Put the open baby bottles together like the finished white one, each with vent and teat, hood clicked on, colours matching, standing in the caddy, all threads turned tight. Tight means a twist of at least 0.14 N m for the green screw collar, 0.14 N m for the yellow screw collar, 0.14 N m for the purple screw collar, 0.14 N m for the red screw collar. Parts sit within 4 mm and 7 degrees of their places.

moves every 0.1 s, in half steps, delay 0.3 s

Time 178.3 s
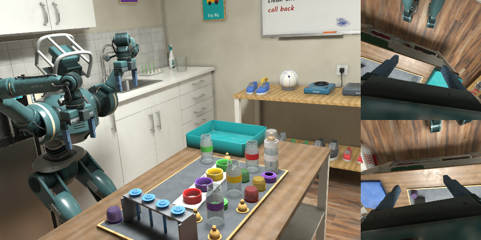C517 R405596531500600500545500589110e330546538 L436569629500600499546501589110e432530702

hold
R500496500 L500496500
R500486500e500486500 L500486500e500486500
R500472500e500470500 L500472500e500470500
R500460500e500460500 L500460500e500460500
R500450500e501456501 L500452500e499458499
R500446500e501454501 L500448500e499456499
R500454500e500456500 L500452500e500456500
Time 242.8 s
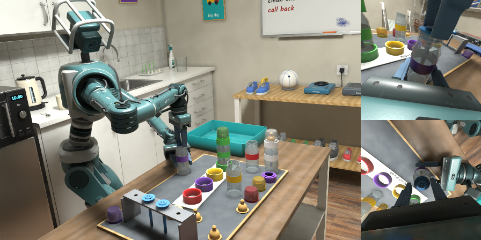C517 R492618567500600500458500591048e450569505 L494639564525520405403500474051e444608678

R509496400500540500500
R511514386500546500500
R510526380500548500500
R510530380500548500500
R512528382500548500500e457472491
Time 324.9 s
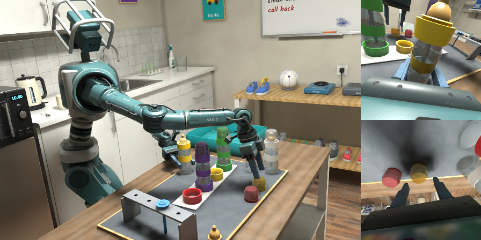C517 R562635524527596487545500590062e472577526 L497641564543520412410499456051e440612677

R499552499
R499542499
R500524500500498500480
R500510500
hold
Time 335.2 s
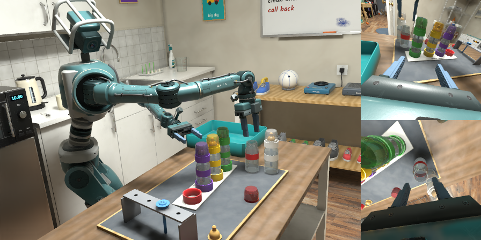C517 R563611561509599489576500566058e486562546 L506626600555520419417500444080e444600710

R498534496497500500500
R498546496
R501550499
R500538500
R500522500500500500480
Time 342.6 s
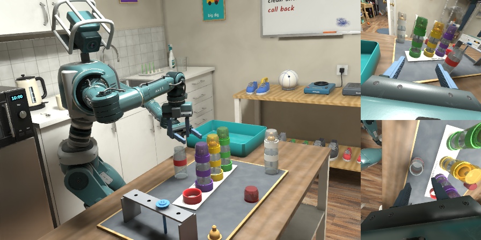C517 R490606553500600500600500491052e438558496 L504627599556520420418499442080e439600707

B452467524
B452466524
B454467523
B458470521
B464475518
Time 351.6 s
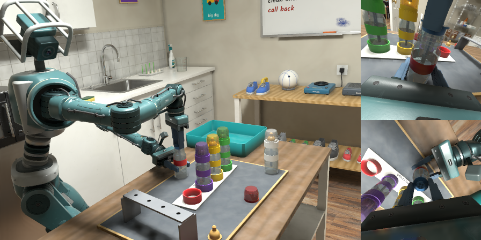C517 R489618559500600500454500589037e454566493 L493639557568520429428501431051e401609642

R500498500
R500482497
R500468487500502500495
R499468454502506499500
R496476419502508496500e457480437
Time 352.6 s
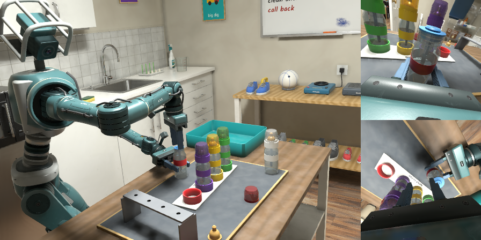C517 R488613540503600502460500592043e441562476 L493639557568520429428501431051e400609641

R516524377499512496500
R524524377499514496500
R533526378499514496500
R542526381501512494500
R549524386501512494500
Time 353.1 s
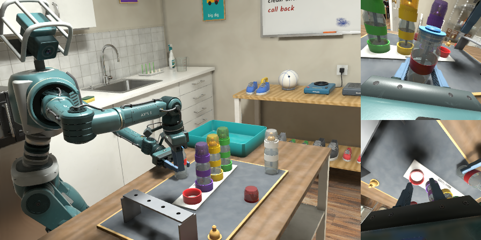C517 R491620503508600502473500596043e423560464 L493639557568520429428501431051e400609641

R554524389501512494500
R557528392501512494500
R556538401499512496500
R550546413499512496500
R536546443500510497500
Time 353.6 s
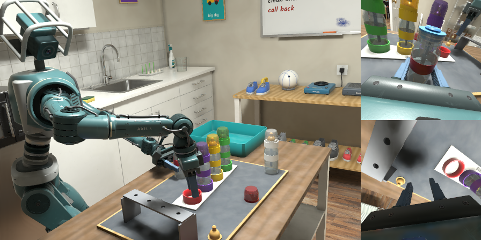C517 R503627475512599502483500599043e424561464 L493639557568520429428501431051e400609641

R520538474500506497500e525510518
R509524492
hold
hold
hold
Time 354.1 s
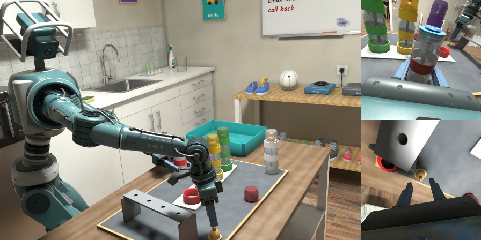C517 R513637458515599501491500600043e433565470 L493639557568520429428501431051e400609641

R503514503
R504530505
R504544505
R501548502
R500536500
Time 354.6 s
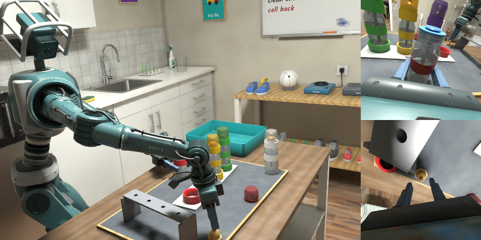C517 R513640458515599501491500600043e434566471 L493639557568520429428501431051e400609641

R500520500500500500479
hold
hold
hold
hold
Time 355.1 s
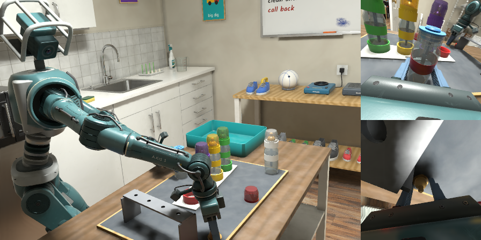C517 R514649459515599501491500600032e436569473 L493639557568520429428501431051e400609641

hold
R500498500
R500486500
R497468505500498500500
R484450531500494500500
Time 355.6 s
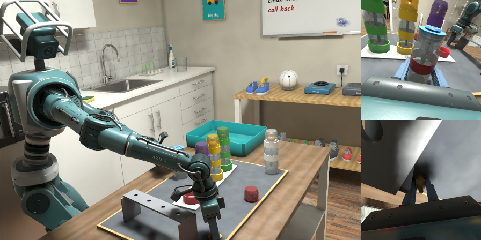C517 R514648459515599501491500600024e436569473 L493639557568520429428501431051e400609641

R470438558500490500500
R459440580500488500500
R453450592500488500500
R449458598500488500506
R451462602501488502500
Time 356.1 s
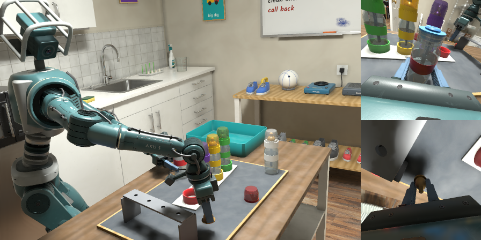C517 R508635470515599502485500599026e427562466 L493639557568520429428501431051e400609641

R455464603501488502500
R460464607501488502500
R466462610501488502500
R473462612501486502500
R483462612501486502500
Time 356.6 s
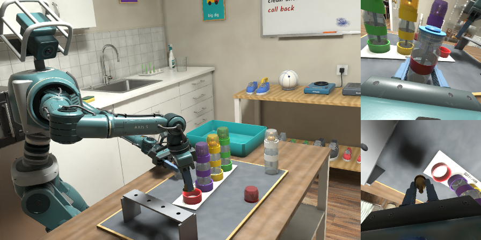C517 R495624497515599503474501597024e420559462 L493639557568520429428501431051e400609641

R490462614500488500500
R495462615500488500500e564508541
R500462614501488502500e570504549
R505464614501486502500e573500559
R508468615500486500500
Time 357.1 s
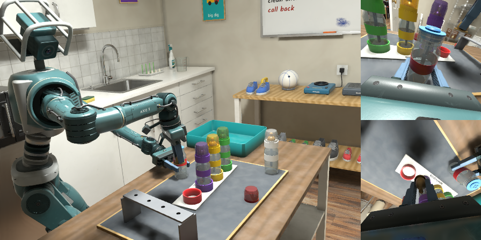C517 R490614527514599505463501593024e432561469 L493639557568520429428501431051e400609641

R509480609500488500500
R506494596500490500500
R503510564502492499500
R502522532
R502518509
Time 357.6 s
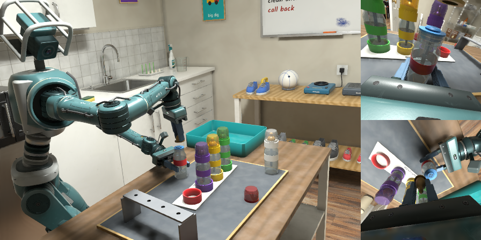C517 R491607557513599506452501588024e450562487 L493639557568520429428501431051e400609641

R501506504
hold
hold
R491508492
R484514487
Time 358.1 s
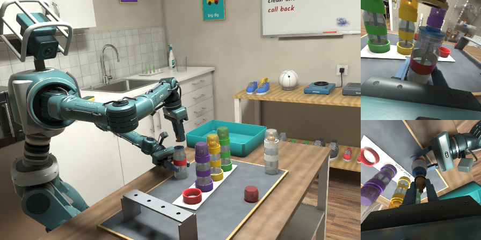C517 R492610561513599507451500587024e452563490 L493639557568520429428501431051e400609641

R488524492
R496528498
R500524500
R500516500498500501515
hold
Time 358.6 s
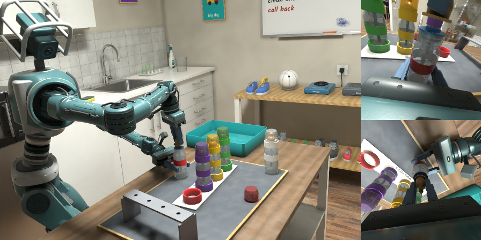C517 R489615559513599507451500587024e451565488 L493639557568520429428501431051e400609641

hold
hold
R500498500
R500482500
R500462497500504500527
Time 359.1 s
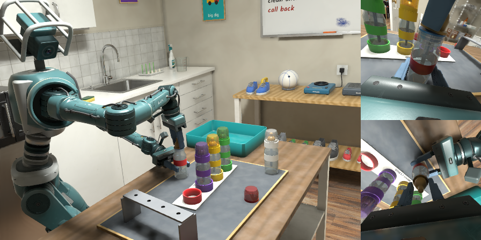C517 R489617559513599507451501587039e451566488 L493639557568520429428501431051e400609641

R501442486501512502500
R503432469500520503500
R505452437500524503500
R508484406498526504500
R509508384498526504500
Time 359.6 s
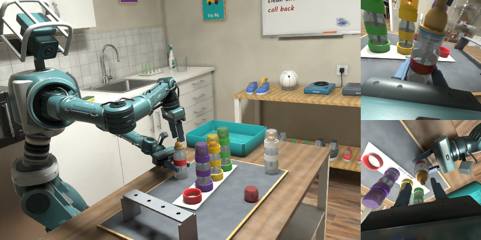C517 R490604555513599505460500592063e450562487 L493639557568520429428501431051e400609641

R510516376498528504500
R510520376498528504500
R510520376498530504500
R509520374500530503500
R510518376500528503500
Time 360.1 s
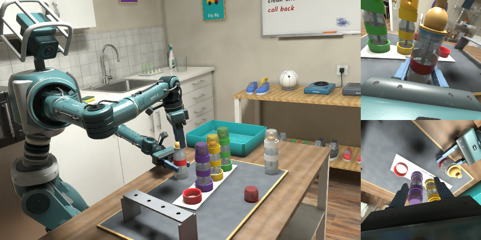C517 R492606526510599502482500598066e436561472 L493639557568520429428501431051e400609641

R510518376498528504500
R510518376498528504500
R509520377500528503500
R509520377500530503500
R509520377500530503500
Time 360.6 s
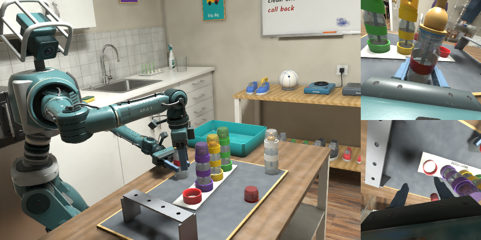C517 R495611493506600499509500600066e423559464 L493639557568520429428501431051e400609641

R508518380500528503500
R510518379500528503500
R511522380500530503500
R510534392500528503500
R508550408500526503500
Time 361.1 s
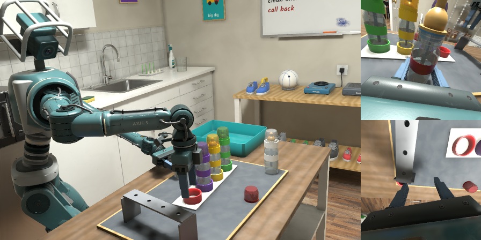C517 R498617456503600499539500592066e422559463 L493639557568520429428501431051e400609641

R505574442500526503500e547520526
R503592475501524502500e541524526
R503578495500518500500
R502554499500512500500
R501526502500506500500
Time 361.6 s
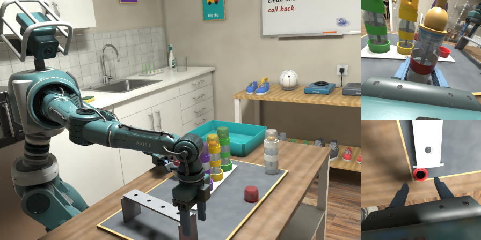C517 R500633439500600500558500581066e432564469 L493639557568520429428501431051e400609641

hold
hold
hold
R500514500
R499528498
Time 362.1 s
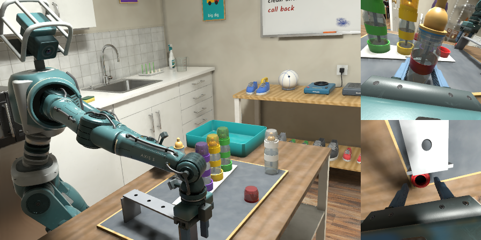C517 R500640439500600500563500578066e435567471 L493639557568520429428501431051e400609641

R497540500
R497542500
R500532500
R502518499500500500482
hold
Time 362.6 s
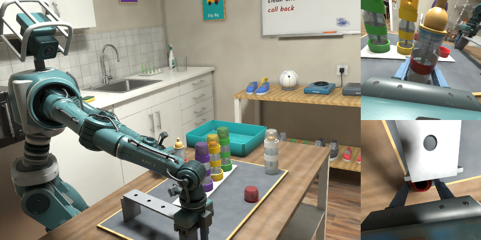C517 R499647439500600500563500578066e437571473 L493639557568520429428501431051e400609641

hold
hold
hold
hold
R500498500500500500495
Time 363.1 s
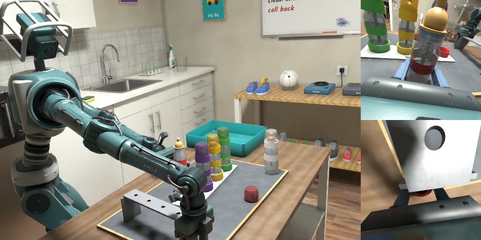C517 R499650438500600500563500578052e438573475 L493639557568520429428501431051e400609641

R500486500500494500500
R500466500500486500500
R500438500500464500500
R501416502500440500500
R500398500501424502500
R500388503501416502500
R498386507503414500500
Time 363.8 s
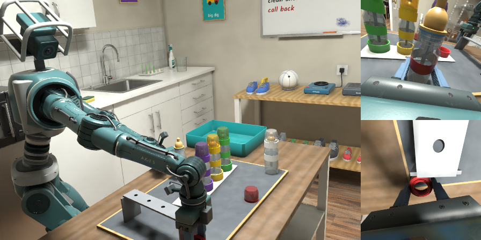C517 R500634438500600499533501594052e433566470 L493639557568520429428501431051e400609641

R497386515503412500500
R497396538501412502500
R498412564501412502500
R494436588500412500500
R492464604500412500500
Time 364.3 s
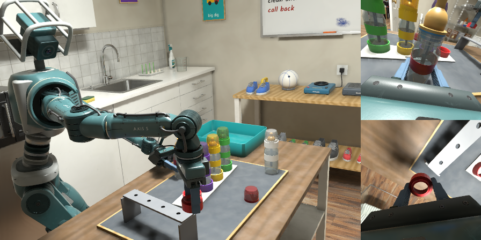C517 R499605444500600500454500589052e428559467 L493639557568520429428501431051e400609641

R491486613501412502500
R493496619503412503500
R493500622501412502500
R492502620501412502500
R492504620503412500500
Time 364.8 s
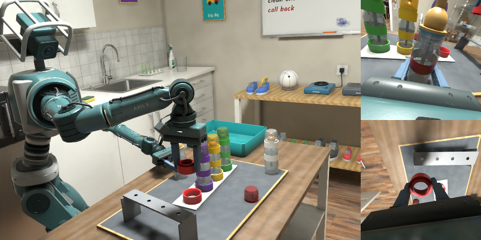C517 R497597470500600499406500534052e424558464 L493639557568520429428501431051e400609641

R492502617503414500500
R492502620501412502500e535496521 Le500500500
R492502617501414502500
R492498617501414502500
R491502618501412502500
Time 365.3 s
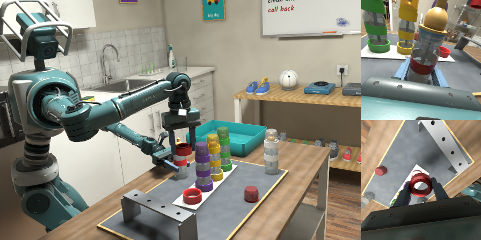C517 R494598505500600499416500446052e430559467 L493639557568520429428501431051e400609641

R492500617501412502500
R492500617503414500500
R492502617502414499500
R491508616500414500500
R492520604500420500500e548504559
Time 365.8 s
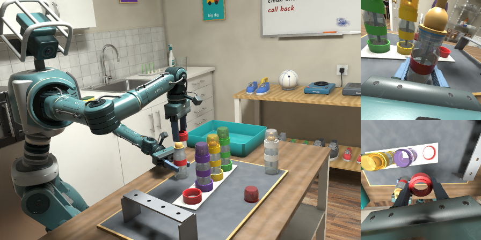C517 R491598537500600500481500402052e444559479 L493639557568520429428501431051e400609641

R492528586501430502500e536502551
R494530553503448500500
R499528524502468499500
R499518506500486500500
hold
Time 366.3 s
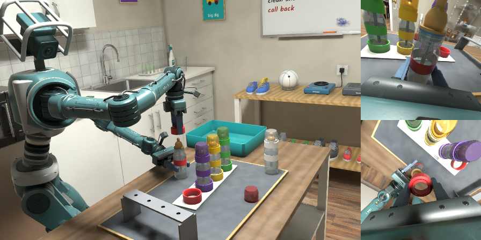C517 R489603559500600500541500409052e455560493 L493639557568520429428501431051e400609641

R500500500
hold
R500502500
R500516500
R500532497
R500546497
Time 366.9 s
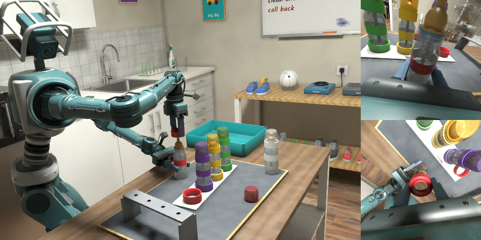C517 R489606559500600500546500411052e455561494 L493639557568520429428501431051e400609641

R502554499
R500546500
R500532500
R500524500
R500520500500504500500
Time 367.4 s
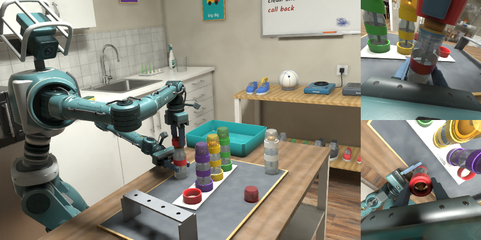C517 R489617559499600500546500411052e454565493 L493639557568520429428501431051e400609641

R500510500500524500500
R500504500499550498500
R500504500499578498500
R500504500500600500500e500500500
R500504500500610500500
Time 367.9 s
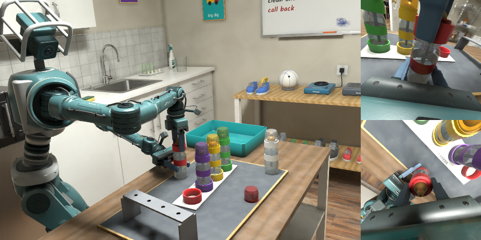C517 R489620559500600500529500404052e454566493 L493639557568520429428501431051e400609641

R500504500500614500500
R501504502500614500500
R501504502502612499500e500500500 L500500500498500501500
R501504502502612499500
R501504502502614499500
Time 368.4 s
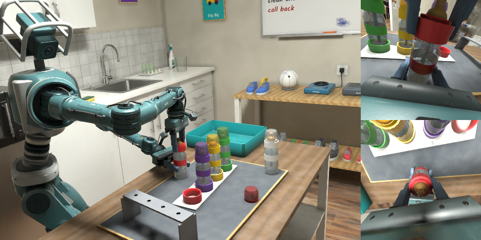C517 R489620559500600500437500423052e454567493 L493639557568520429428501431052e400609641

R501504502502612499500
R501504502502612499500e500500500
R501504502502612499500
R501506502503612497500
R501506502502614499500
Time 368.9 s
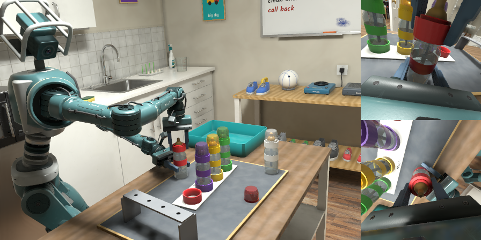C517 R489620559500600499401500515052e454568494 L493639557568520429428501431052e400609641

R500506500502614499500e499502498
R500506500502614499500
R500506500502612499500
R501506502502612499500
R501506502502612499500e500500500
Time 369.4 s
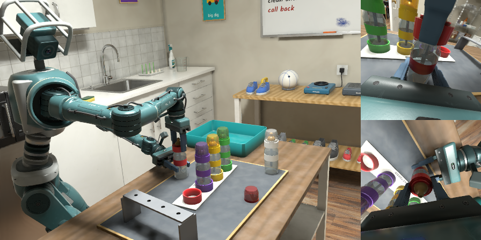C517 R489620559500600500463500593052e454568494 L493639557568520429428501431052e400609641

R501506502502612499500
R500506500503612497500
R500506500503614497500
R501506502503610497500
R501506502500592497500e500500500
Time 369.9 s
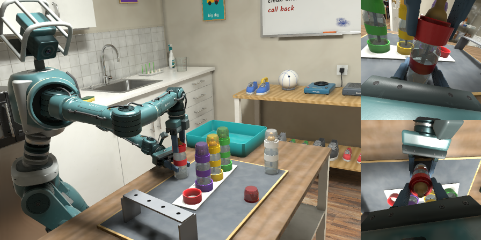C517 R489621559500600499560501580052e454569494 L493639557568520429428501431052e400609641

R501506502500568497510
R503506500502538499500
hold
R500500500
hold
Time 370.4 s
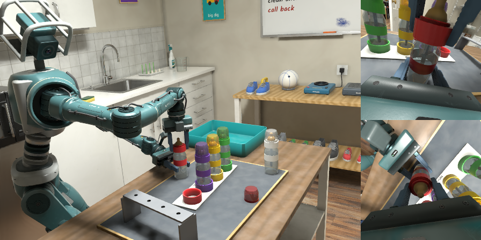C517 R489621559499600499598501520061e454570494 L493639556568520429428500431052e400609641

hold
hold
R500500500500476500500
R500500500500448500500
R501500502500420500500
R501500502500400500500
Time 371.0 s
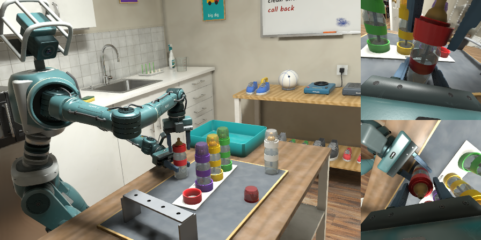C517 R490621559500600500597500526062e454570494 L493639557568520429428500431052e400609641

R501500502500390500500
R500500500500388500500e500490497
R500500500500390500500
R498498501498390501500
R500500503498388501500
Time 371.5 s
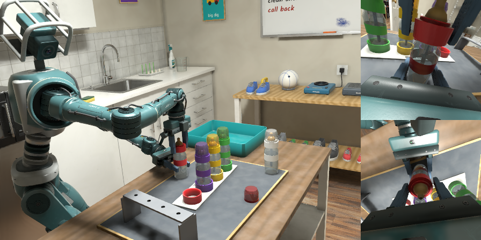C517 R490621559500600500549500587062e454569493 L493639557568520429428500431052e400609641

R501500502501388502500
R500500500501388502500
R499500498500390500500e501494502
R498500501500390500500
R498500501500390500500
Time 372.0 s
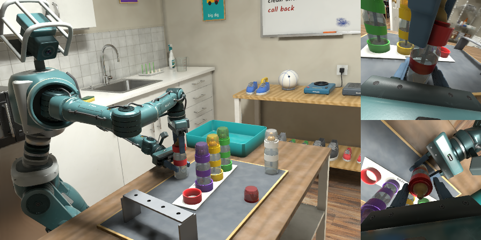C517 R490621560500600501450500587062e454569493 L493639557568520429428500431052e401609642

R500500500498390501500
R500500500498388501500e501494502
R500500500500388500500
R499500498500388500500
R499500498500390500500
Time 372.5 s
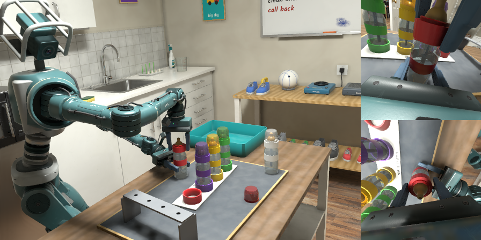C517 R489621560500600500400500502062e454568494 L493639557568520429428500431052e400609641

R500500500500390500500
R500500500500390500500e500490497
R499500498498388501500
R500500497498390501500
R502500499501392502500
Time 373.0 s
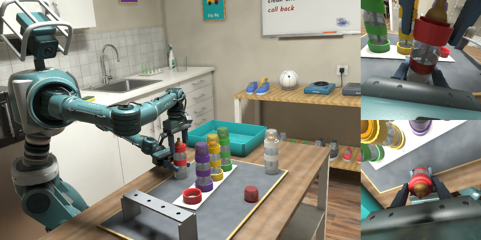C517 R489621560500600500448500415062e454567493 L493639557568520429428500431052e400609641

R502500499501410502500
R500500500500434500486
R500500500500464500500
R500500500500488500500
hold
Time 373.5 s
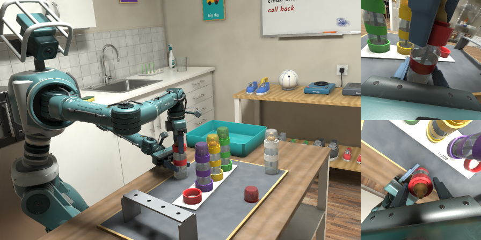C517 R489621559499600500537500407061e454567493 L493639557568520429428500431052e401609642

hold
R500500500500500500493
R500500500500500500504
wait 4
R500500500500524500500
R500502500500552500500
R500502500500582500500e500496500
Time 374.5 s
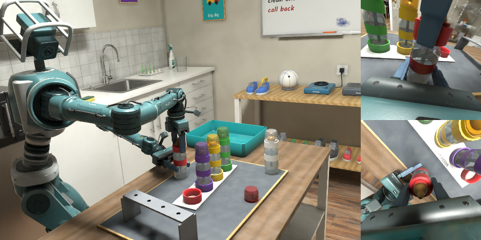C517 R489621559500600500546500411053e454567493 L493639557568520429428500431052e401609642

R498502501500604500500
R498502501502614499500
R500502503502616499500
R501502502502616499500
R501502502502616499500e501498502
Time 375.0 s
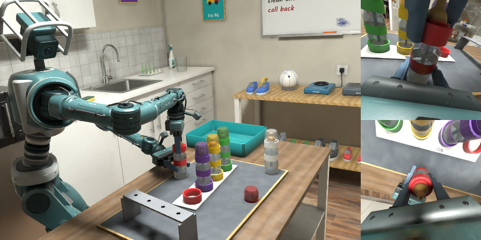C517 R489622559500600500470500405053e454567493 L493639557568520429428501431052e400609641

R501502502502616499500
R501502502503616497500
R501502502503616497500
R501502502503616497500
R501502502500618497500e500500500
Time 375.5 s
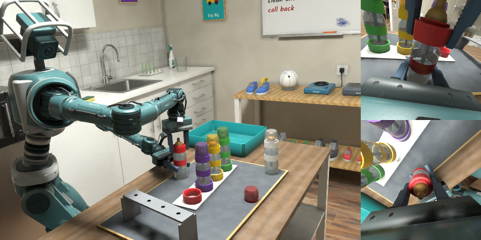C517 R489622559499600499402499481053e454568494 L493639557568520429428501431052e400609641

R501502502500616497500
R500502500500616497500
R502502499500616497500
R502502499500618497500e500500500
R500502500500616500500
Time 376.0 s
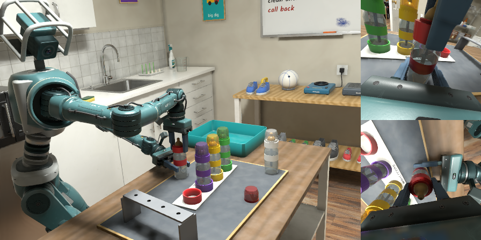C517 R489622560500600500446500584053e454569494 L493639557568520429428501431052e400610641

R500502500502616499500
R500502500502614499500
R500502500502600499500e500500500
R500502500502582499500
R500502500502564499500
